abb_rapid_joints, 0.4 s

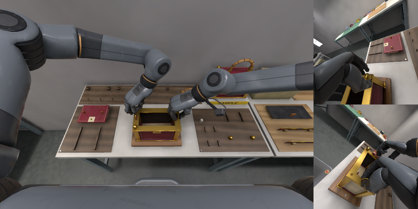R joints 96 78 -122 121 -43 27 107, 393 -88 926, 0 1 -100, 0 100 1, 0, tips 16 37 123, 24 54 125, 6 52 123, -14 42 57. L joints 95 38 -103 87 -71 100 8, 439 89 933, 1 0 -100, 59 -80 0, 25, tips 17 -26 123, 25 -68 125, 6 -67 124, -13 -40 66. Torso joints 661. Base. Head 0 55. Camera 122 0 1405, 57 0 -82, 0 -100 0
T_ROB_R: MoveAbsJ [96.0,77.7,-121.7,120.6,-43.1,26.6,107.2], vmax, fine, tool0;
T_ROB_R: g_MoveTo 0.0;
T_ROB_R: Set_thumb [16.4,36.9,123.2];
T_ROB_R: Set_index [24.1,54.4,125.0];
T_ROB_R: Set_middle [5.6,52.0,123.2];
T_ROB_R: Set_ring [-13.5,42.3,56.8];
T_ROB_L: MoveAbsJ [95.4,38.3,-103.3,87.1,-71.2,100.1,8.0], vmax, fine, tool0;
T_ROB_L: g_MoveTo 24.5;
T_ROB_L: Set_thumb [16.7,-26.5,123.2];
T_ROB_L: Set_index [25.4,-67.7,124.8];
T_ROB_L: Set_middle [5.6,-67.3,124.3];
T_ROB_L: Set_ring [-13.1,-40.3,66.3];
Set_torso [661.2];
Set_base [0.0,0.0,0.0];
Set_head [0.0,55.0];

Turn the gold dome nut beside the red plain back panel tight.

T_ROB_R: MoveAbsJ [95.7,77.4,-121.8,120.3,-43.3,26.5,106.9], vmax, fine, tool0;
T_ROB_R: g_MoveTo 0.2;
T_ROB_R: Set_thumb [23.4,73.4,104.0];
T_ROB_R: Set_index [22.2,27.8,110.2];
T_ROB_R: Set_middle [5.6,32.5,110.2];
T_ROB_R: Set_ring [-13.3,41.5,57.3];
T_ROB_L: MoveAbsJ [95.2,37.9,-103.3,86.5,-71.6,100.0,6.3], vmax, fine, tool0;
T_ROB_L: g_MoveTo 12.6;
T_ROB_L: Set_thumb [16.8,-32.1,123.3];
T_ROB_L: Set_index [24.3,-60.6,124.9];
T_ROB_L: Set_middle [5.6,-60.5,124.3];
T_ROB_L: Set_ring [-13.3,-40.5,65.7];
Set_head [0.1,55.0];
